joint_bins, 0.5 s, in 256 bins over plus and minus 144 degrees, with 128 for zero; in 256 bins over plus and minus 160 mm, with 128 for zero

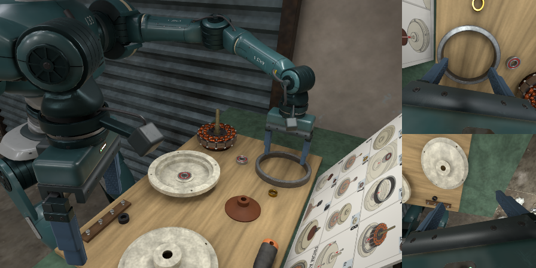R joints 124 46 -124 88 -67 84 8, 502 -294 1039, -1 -1 -100, 43 -90 1, 110. L joints 92 21 -111 48 -75 76 -64, 620 218 886, 0 0 -100, -100 -1 0, 86. Torso joints 384. Base. Camera 759 -464 1318, -44 75 -49, 86 51 0

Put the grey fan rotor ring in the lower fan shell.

128 128 128 128 128 128 128 255 125 126 128 125 127 126 127 200 128 128 128 128
